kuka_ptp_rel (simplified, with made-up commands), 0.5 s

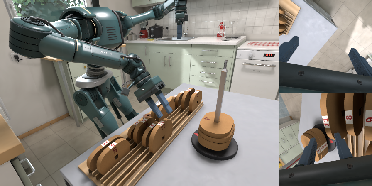R joints 92 78 -119 125 30 -62 2, 445 -381 138, 59 -24 -77, -71 30 -64, 40. L joints 104 40 -86 97 102 -102 58, 463 176 343, 0 0 -100, 0 100 0, 110. Torso joints 409. Base. Camera 517 -852 433, -29 86 -41, 96 28 -8

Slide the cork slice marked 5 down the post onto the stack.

R: PTP_REL {A1 3.38, A2 13.21, A3 3.48, A4 -6.07, A5 30.96, A6 -0.83, A7 -32.51}
R: GRIP(30.2)
